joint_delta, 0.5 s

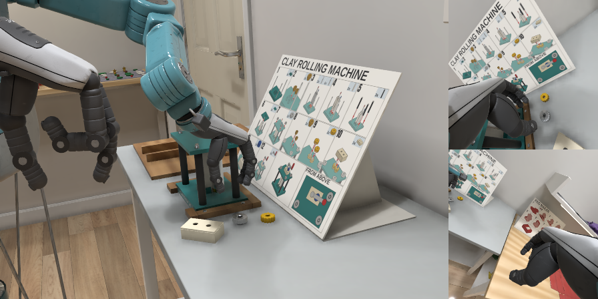R joints 38 67 -29 124 60 -73 30, 448 -303 262, 0 0 -100, 97 26 0, 24, tips 15 19 125, 15 74 125, 6 43 74. L joints 74 18 -101 86 41 -93 127, 504 137 80, 0 0 -100, -64 -76 0, 40, tips 15 -20 124, 24 -74 126, 6 -75 125. Torso joints 381. Base. Camera 668 -664 393, -20 93 -29, 98 19 -8

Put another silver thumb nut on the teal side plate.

R500500500500500500500501t500500500m500501500 L474487492462480527501499t500500500i500500500m500500500 B500500500
